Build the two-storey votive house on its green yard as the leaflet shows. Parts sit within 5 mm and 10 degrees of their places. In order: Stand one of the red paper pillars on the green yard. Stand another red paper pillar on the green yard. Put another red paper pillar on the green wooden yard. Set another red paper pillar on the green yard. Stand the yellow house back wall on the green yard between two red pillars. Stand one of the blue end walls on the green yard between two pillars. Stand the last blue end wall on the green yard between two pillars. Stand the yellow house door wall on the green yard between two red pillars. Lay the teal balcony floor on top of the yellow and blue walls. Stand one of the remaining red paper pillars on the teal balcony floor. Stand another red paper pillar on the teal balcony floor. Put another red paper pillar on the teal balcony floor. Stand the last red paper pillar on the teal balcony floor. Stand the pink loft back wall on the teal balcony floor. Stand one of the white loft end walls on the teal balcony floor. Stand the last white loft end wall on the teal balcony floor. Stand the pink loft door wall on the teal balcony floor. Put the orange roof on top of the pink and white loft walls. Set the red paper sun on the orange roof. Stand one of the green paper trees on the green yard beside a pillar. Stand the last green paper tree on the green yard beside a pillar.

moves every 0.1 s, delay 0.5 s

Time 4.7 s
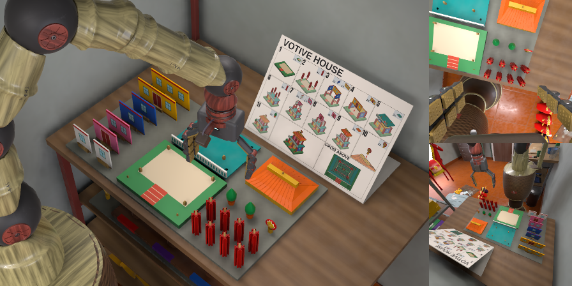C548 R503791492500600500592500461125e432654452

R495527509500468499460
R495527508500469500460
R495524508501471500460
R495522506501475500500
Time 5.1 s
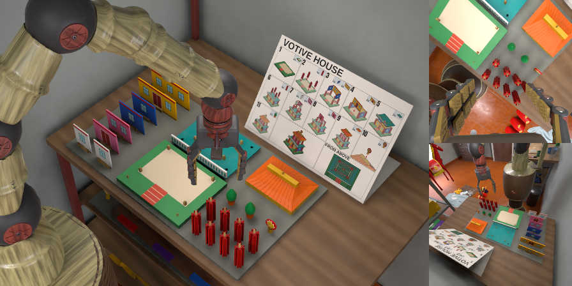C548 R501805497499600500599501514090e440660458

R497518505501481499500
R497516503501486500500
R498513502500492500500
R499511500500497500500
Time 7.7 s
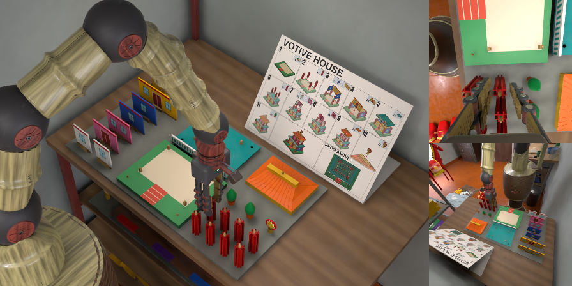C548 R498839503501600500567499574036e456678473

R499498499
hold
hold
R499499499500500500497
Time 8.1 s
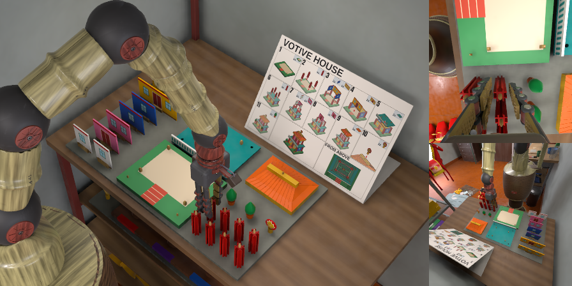C548 R498840503501600501567499574029e457679473

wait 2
R499491499
R499483500
R498474504
R494470509
R489476519
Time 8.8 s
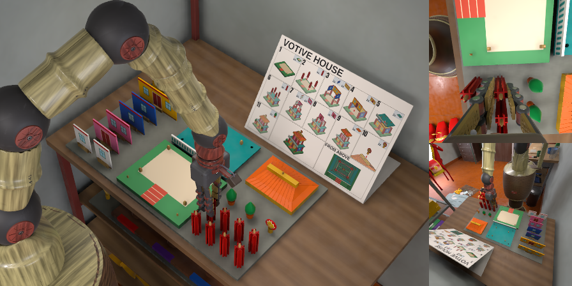C548 R498840503501600501567499574021e456679473

R484486528
R478493540
R474495549
R471495555501500500500
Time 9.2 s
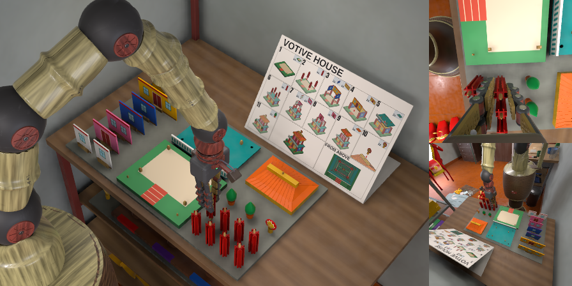C548 R497834503501600501567499574021e453675472

R469495557
R469495557501499500500
R470495554501499500500
R475495547502500500500
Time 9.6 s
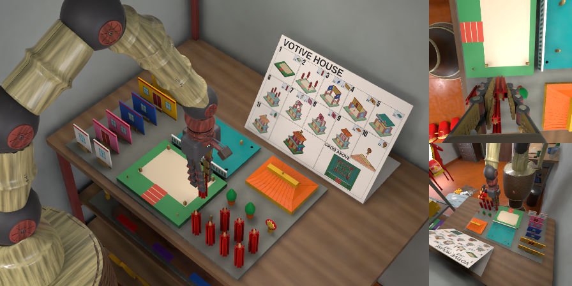C548 R491827515501600500567499574021e446672475

R480497538
R485503528
R489509520
R494512510501500500500
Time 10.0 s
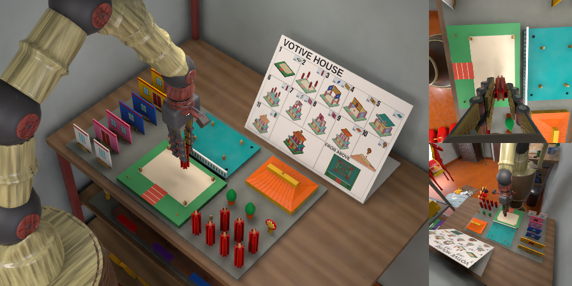C548 R478826540502600500567499575021e439674487

R498510504
hold
R500500498
R500498498
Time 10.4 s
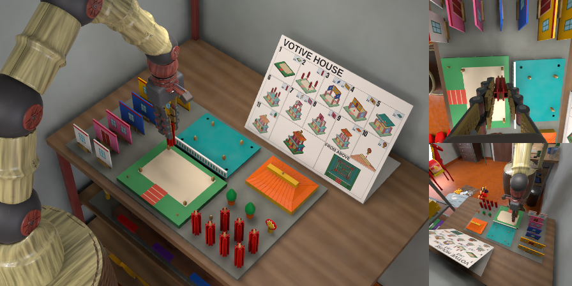C548 R469826558502600501567498575021e434677496

hold
hold
hold
hold
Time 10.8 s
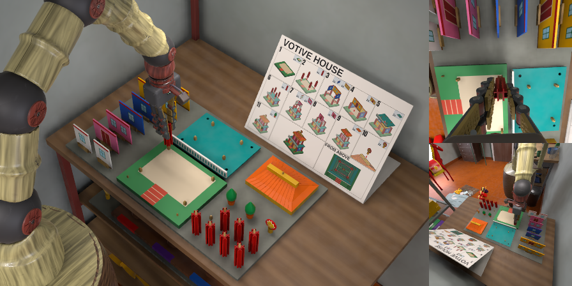C548 R467830561502600501567497575021e434681500

R501498498
hold
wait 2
R500502499500500501500
R499505499
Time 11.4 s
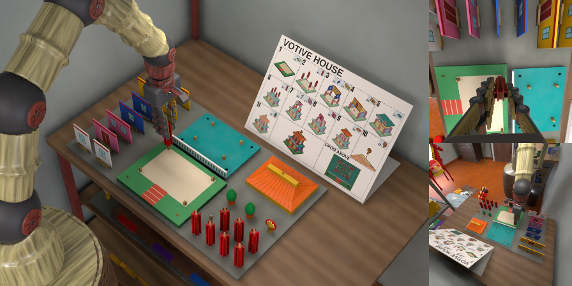C548 R467830561502600502567497575021e434681499

R500508499499500501500
R500509499
R500509498
R500507498
R500503498
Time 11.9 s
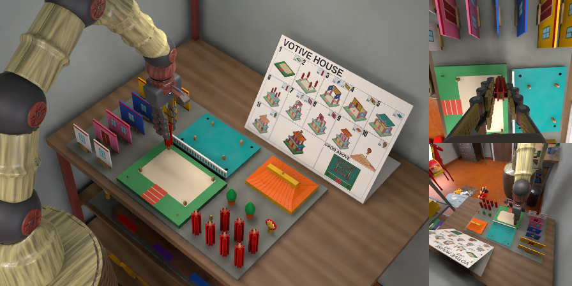C548 R467831561501600502567498575021e435681500

hold
hold
R500499499500500500511
hold
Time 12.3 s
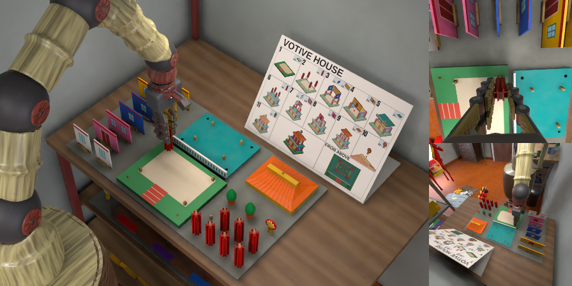C548 R467835561501600501567499575021e436684502

hold
hold
hold
hold
R500495498
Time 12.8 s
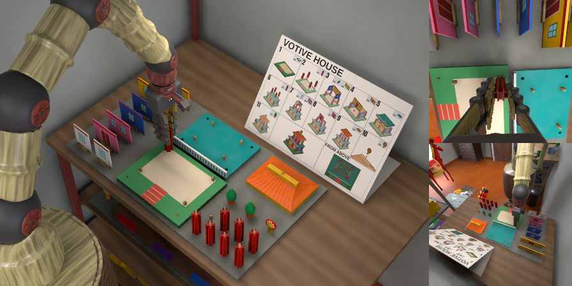C548 R467836561501600501567499575021e436684502

R500488499
R500478499
R500468498
R502467491500500500503
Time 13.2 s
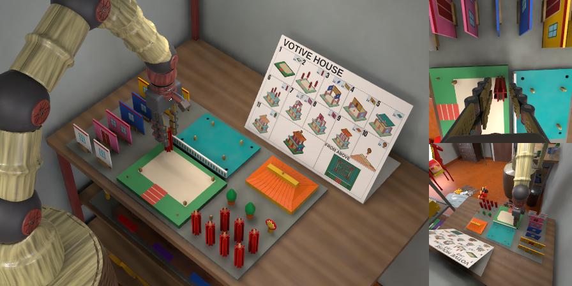C548 R467836561501600501567499575033e436685502

R506472482
R509482472
R512492463
R515498453
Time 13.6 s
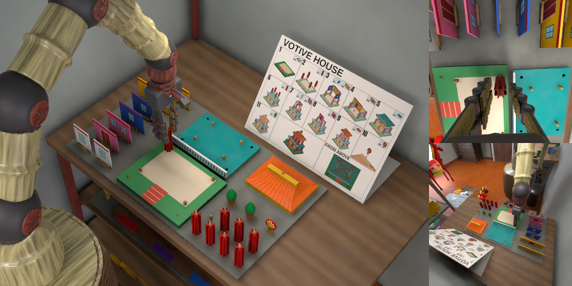C548 R467832561501600501567499575033e435682500

R518499444
R519498438
R519498435
R519499436
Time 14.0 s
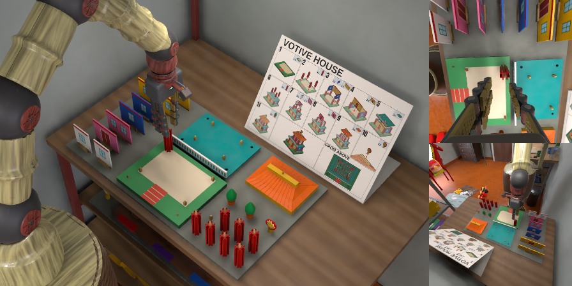C548 R469821554501600501567498575033e433674492

R519500439
R517499444
R514499452499500500500
R511502463
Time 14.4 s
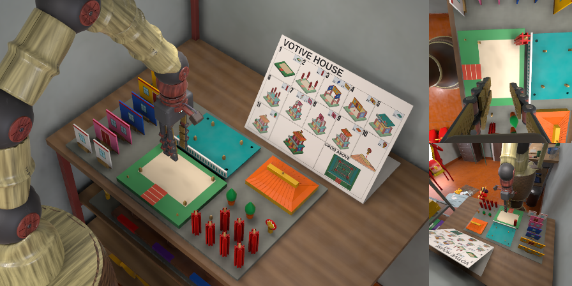C548 R477821531501600501567498575036e436669480

R509509472
R506512482
R502512491
R500508497
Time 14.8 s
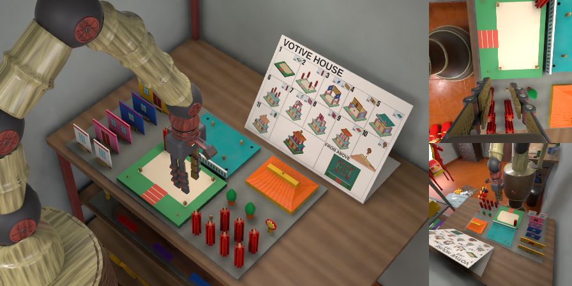C548 R485821503501600502567498575036e440664464

hold
hold
hold
hold
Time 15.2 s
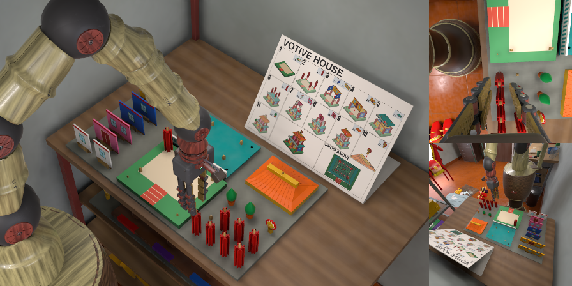C548 R489825492500600501567499575036e444666462

hold
R499499500
hold
R499499500
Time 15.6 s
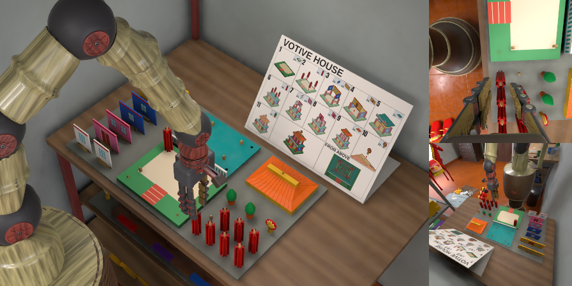C548 R489827492501600501567499575036e444667463

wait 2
R499505499
R499512499
R500521499
R500525500
R499521499500501500500
